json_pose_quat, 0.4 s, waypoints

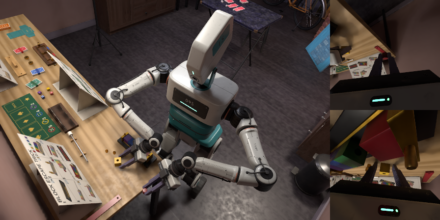R 473 -171 18, 52 -48 -71, 68 73 0, 56. L 544 69 138, 59 -38 -71, 54 84 0, 21. Base. Camera 872 314 1192, -55 -34 -76, -61 79 8
{"right": {"position": [0.473, -0.171, 0.018], "rotation": [0.354, 0.338, 0.861, -0.139], "gripper": 0.056}, "left": {"position": [0.544, 0.069, 0.138], "rotation": [0.366, 0.260, 0.887, -0.106], "gripper": 0.021}, "base": [0.000, 0.000, 0.000]}

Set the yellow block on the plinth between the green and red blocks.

{"right": {"rotation": [0.354, 0.339, 0.860, -0.140], "gripper": 0.000}, "left": {"gripper": 0.000}}
